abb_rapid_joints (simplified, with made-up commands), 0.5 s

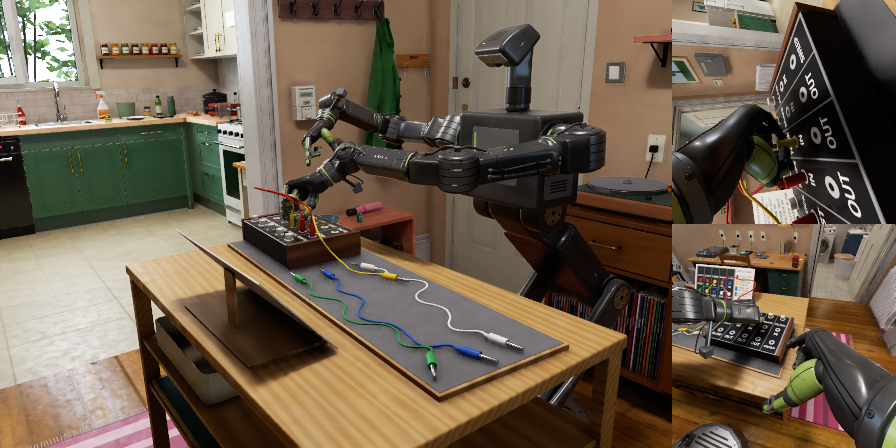R joints 125 95 -104 107 114 -66 24, 407 -373 199, -1 58 -81, 100 1 -1, 65, tips 15 -7 124, 15 102 125, 6 44 74, -10 40 66, -22 39 59. L joints 85 -12 -85 59 37 -60 1, 616 -181 87, 64 31 -71, -41 91 2, 2, tips 17 -34 106, 18 -57 109, 7 -45 62, -10 -43 56, -22 -41 51. Torso joints 337. Base. Camera 1173 1041 450, -47 -84 -27, -87 50 -3
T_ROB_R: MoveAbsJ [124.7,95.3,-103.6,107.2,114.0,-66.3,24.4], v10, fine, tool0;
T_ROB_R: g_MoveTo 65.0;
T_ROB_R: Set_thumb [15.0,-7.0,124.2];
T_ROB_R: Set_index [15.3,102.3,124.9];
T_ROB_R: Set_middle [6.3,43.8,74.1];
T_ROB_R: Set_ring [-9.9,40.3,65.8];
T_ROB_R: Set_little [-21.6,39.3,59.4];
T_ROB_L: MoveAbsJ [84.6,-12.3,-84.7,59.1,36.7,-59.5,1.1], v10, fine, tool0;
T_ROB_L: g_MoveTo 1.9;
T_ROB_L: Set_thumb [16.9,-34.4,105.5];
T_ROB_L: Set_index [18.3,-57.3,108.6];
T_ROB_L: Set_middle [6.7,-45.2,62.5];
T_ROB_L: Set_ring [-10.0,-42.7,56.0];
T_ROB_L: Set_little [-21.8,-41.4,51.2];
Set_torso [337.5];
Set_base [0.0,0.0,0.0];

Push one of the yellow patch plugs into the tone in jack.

T_ROB_R: MoveAbsJ [124.6,95.3,-103.6,107.1,114.0,-66.2,24.3], v10, fine, tool0;
T_ROB_R: g_MoveTo 29.4;
T_ROB_R: Set_thumb [16.0,18.1,107.2];
T_ROB_R: Set_index [16.1,76.6,107.7];
T_ROB_R: Set_middle [6.4,43.7,73.2];
T_ROB_R: Set_ring [-9.9,40.3,65.9];
T_ROB_R: Set_little [-20.9,39.2,58.8];
T_ROB_L: MoveAbsJ [84.9,-12.5,-84.6,59.5,36.9,-60.4,1.1], v10, fine, tool0;
T_ROB_L: g_MoveTo 14.7;
T_ROB_L: Set_thumb [17.2,-25.9,106.3];
T_ROB_L: Set_index [17.2,-68.0,107.2];
T_ROB_L: Set_middle [6.2,-43.2,72.1];
T_ROB_L: Set_ring [-9.9,-41.2,63.5];
T_ROB_L: Set_little [-20.8,-38.9,59.6];
Set_base [0.1,0.1,0.0];
